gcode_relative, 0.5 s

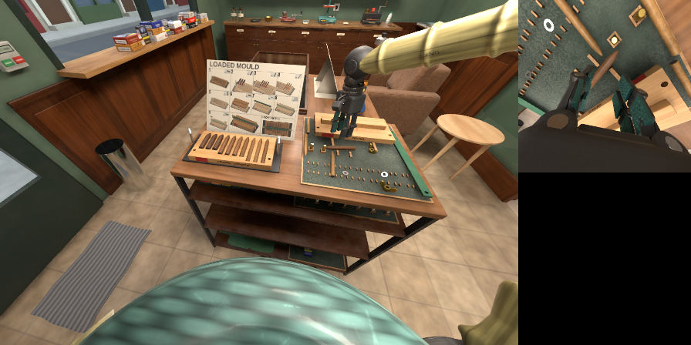R 745 -237 97, -3 -11 -99, 89 44 -7, 42. Camera 128 10 493, 66 9 -74, 13 -99 0

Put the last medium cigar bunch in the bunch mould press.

G91 G1 X3.9 Y-33.4 Z-14.2 A1.3 B6.6 C-19.1 S41.6
